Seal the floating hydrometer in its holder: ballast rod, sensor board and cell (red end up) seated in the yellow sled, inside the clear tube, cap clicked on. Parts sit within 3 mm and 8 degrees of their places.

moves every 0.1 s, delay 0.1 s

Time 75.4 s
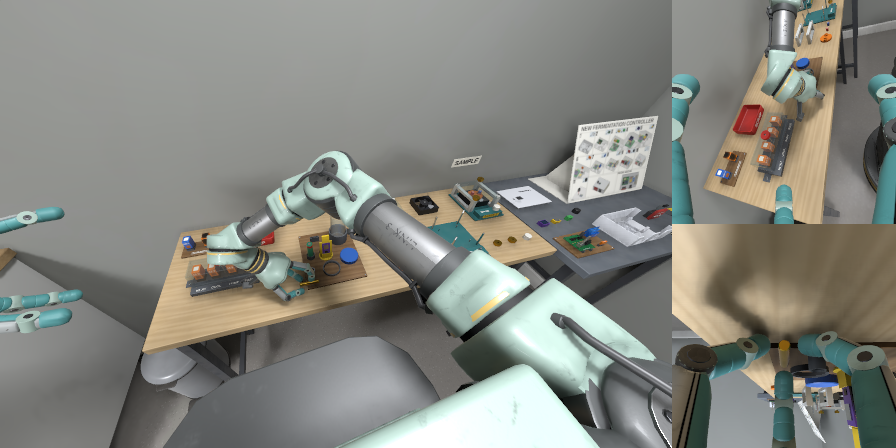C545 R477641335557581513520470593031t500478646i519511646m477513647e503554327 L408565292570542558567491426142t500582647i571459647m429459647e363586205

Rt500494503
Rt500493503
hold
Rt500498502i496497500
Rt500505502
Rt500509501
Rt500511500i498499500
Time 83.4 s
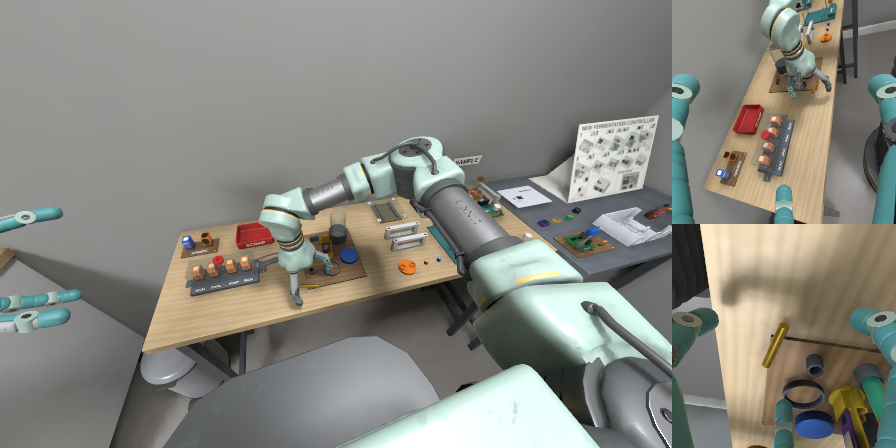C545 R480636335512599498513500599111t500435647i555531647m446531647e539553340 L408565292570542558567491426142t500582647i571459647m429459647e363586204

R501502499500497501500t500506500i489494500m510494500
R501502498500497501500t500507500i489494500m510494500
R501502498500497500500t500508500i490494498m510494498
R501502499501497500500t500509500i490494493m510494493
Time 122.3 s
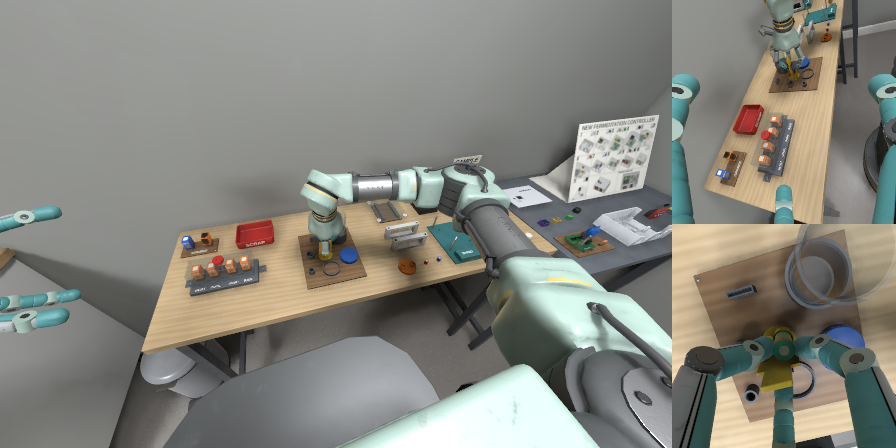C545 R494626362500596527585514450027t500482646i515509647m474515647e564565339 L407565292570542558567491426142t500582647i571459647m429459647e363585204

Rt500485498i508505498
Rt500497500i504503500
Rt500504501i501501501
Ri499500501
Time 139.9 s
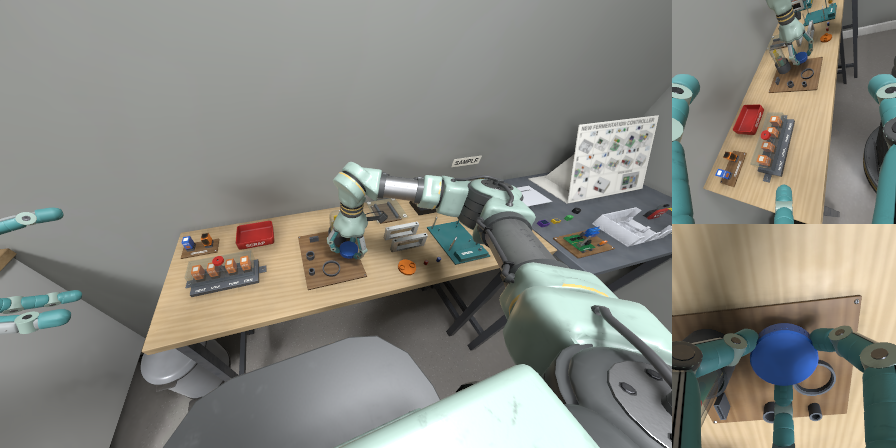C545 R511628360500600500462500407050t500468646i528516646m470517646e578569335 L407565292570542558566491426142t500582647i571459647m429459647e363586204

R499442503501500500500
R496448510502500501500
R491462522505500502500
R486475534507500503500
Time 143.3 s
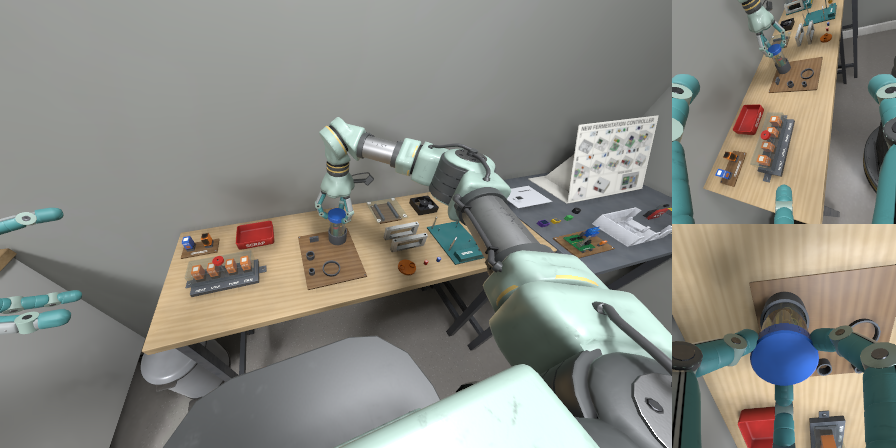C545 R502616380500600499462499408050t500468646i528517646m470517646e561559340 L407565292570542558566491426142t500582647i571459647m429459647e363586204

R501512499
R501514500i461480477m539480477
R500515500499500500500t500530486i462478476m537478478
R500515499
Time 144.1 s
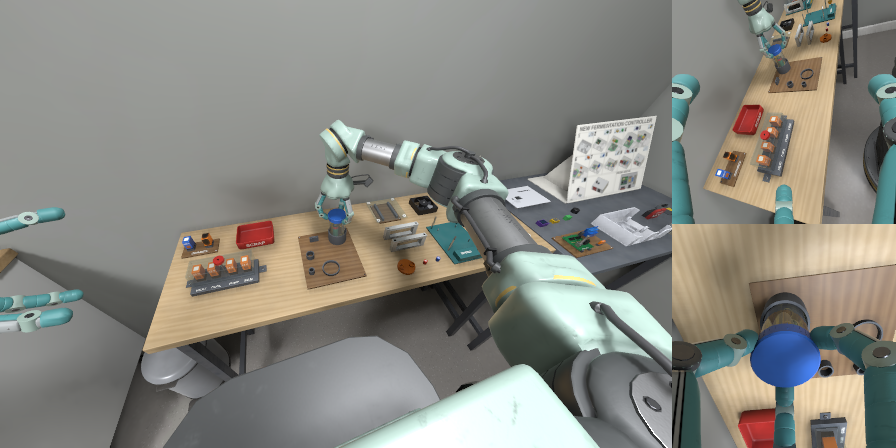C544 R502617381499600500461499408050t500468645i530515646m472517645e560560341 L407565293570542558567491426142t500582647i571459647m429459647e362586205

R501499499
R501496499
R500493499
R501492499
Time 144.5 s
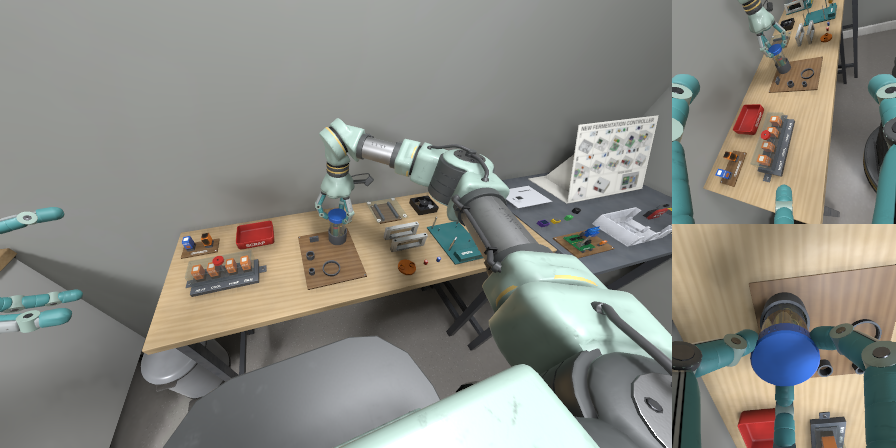C545 R502617380500600499462499408050t500468645i530515646m471517645e560559340 L407565292570542558567491426142t500582647i571459647m429459647e363586204

R501492498
hold
hold
R501497499
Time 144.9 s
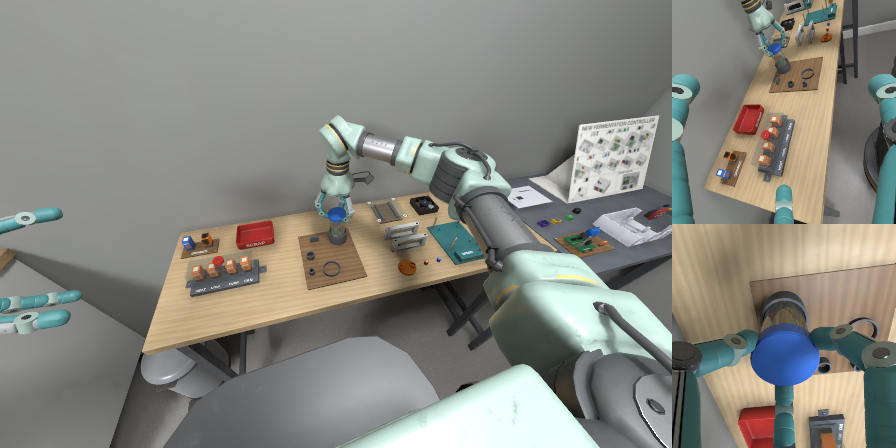C545 R502615380500600499462499408050t500468645i529516646m471517646e561558340 L407565291570542558566491426142t500582647i571459647m429459647e363586204

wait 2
R501500499
R501501499m538479477
R501503499
R501503499
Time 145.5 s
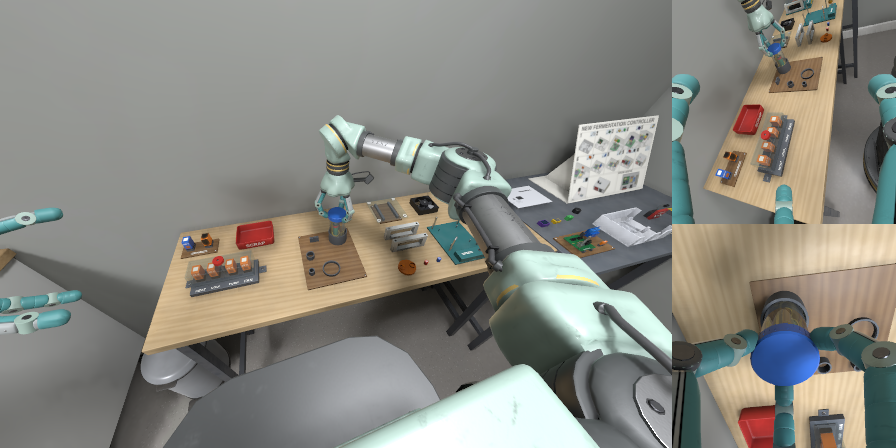C545 R502615380500600499462499408050t500468645i529516646m471517646e561558340 L407565292570542558567491426142t500582647i571459647m429459647e363586204

hold
hold
hold
hold
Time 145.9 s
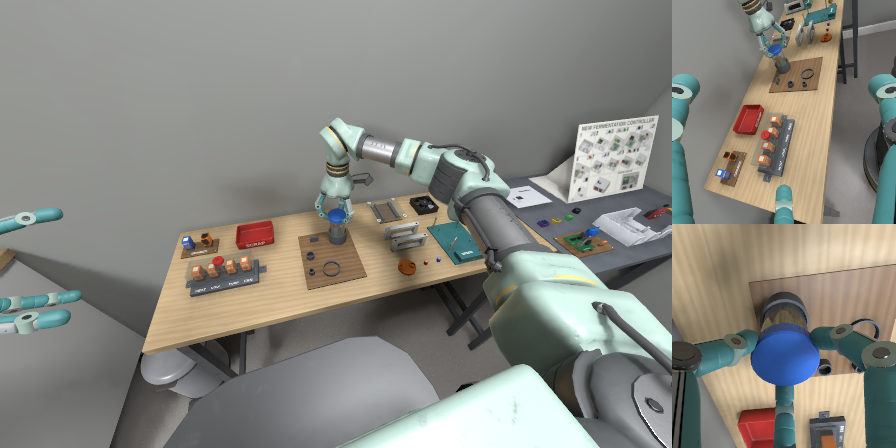C545 R502617380500600499462499408050t500468645i530516646m471518646e561559340 L407565292570542558567491426142t500582647i571459647m429459647e363586204

Rt500516495i478488492m521488492
Rt500501500i499500500m501500500
Rt500499500i501500500m499501500
Rt500498500i502501500m498501500
Rt500497500i502501500m498501500
Rt500492500i506504500m493503500
Rt500486500i511508499m489506500
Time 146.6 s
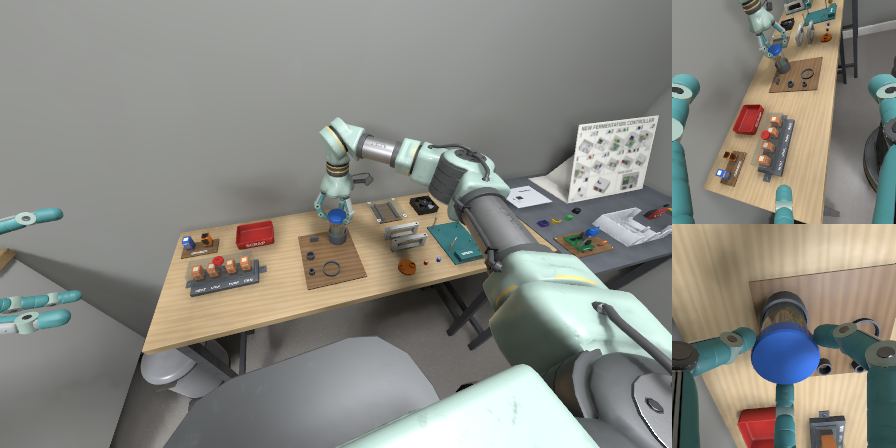C545 R502616380500600499462499408061t500463646i534518647m467520646e561559340 L407565292570542558567491426142t500582647i571459647m429459647e363586204

Ri510507499m490505500
Rt500493501i506504500
hold
hold
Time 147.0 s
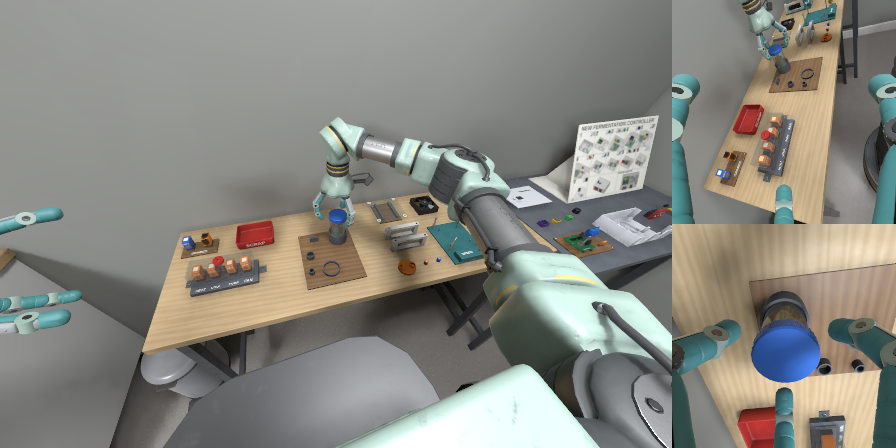C545 R502616380500600499462499408083t500451647i544525646m458525646e561559340 L407565292570542558566491426142t500582647i571459647m429459647e363586204

Rt500499500
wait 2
R502495498
R502489497502500501500
R504481493505500502500e511498499
R506474487510500504500e524496497
R509469480515500505500e535497494
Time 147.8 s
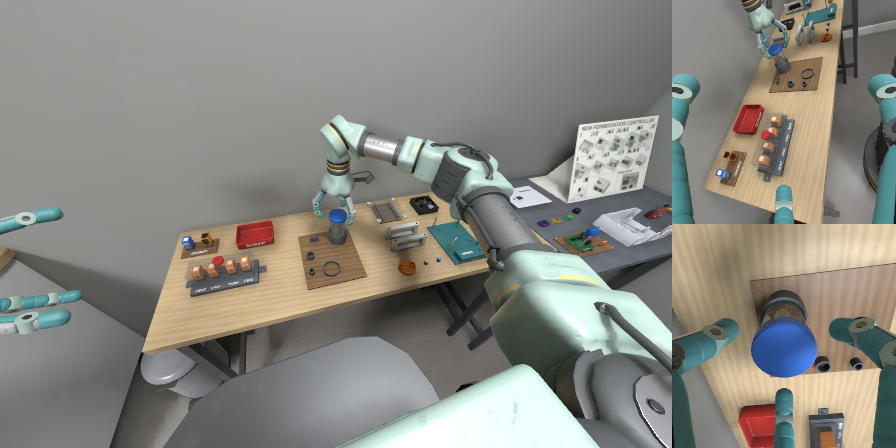C545 R503613379498600502462502408084t500450647i544525646m457525646e565557339 L407565292570542558566491426142t500582647i571459647m429459647e363586204

R512464473520500507500
R513462469522500508500
R512464470522500509500
R509471475518500507500
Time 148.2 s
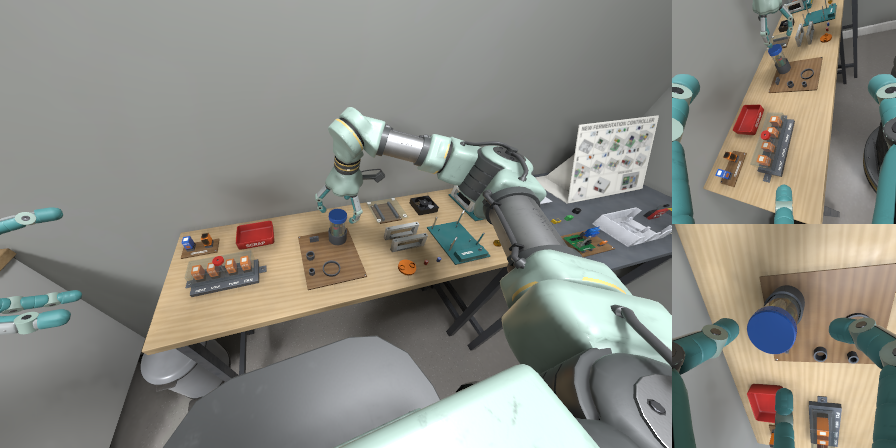C545 R505603372492597522461517409084t500450647i544525646m457525646e576556337 L407565292570542558566491426142t500582647i571459647m429459647e363586204

R507479482513500505500
R504487489508500503500
hold
hold
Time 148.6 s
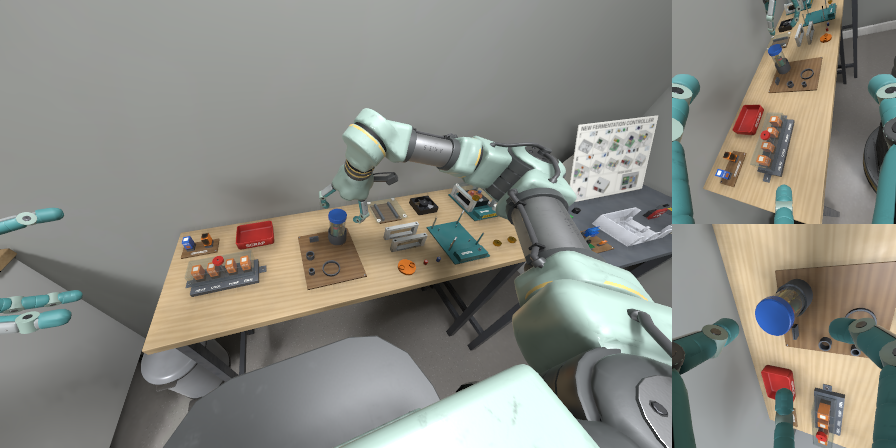C545 R507595366486591539459530414084t500450647i544525646m457525646e584555334 L407565292570542558566491426142t500582647i571459647m429459647e363586204

hold
R502499499
hold
hold
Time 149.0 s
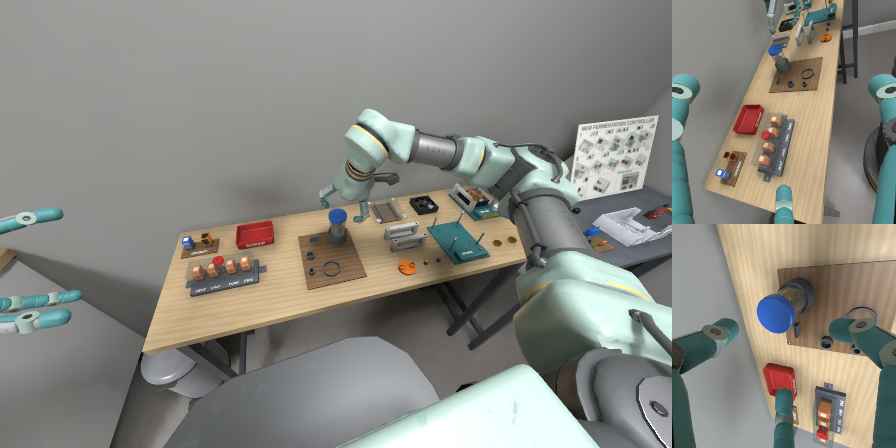C545 R507594366485590540459531414084t500450647i544525646m457525646e585554334 L407565292570542558567491426142t500582647i571459647m429459647e363586204

hold
hold
hold
hold
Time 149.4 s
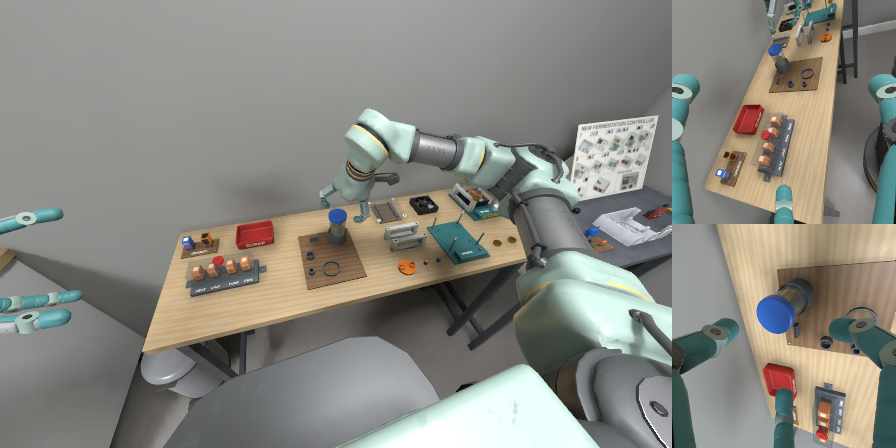C545 R507594366485591540459531414084t500450647i544525646m457525646e585554334 L407565292570542558567491426142t500582647i571459647m429459647e363586204

done
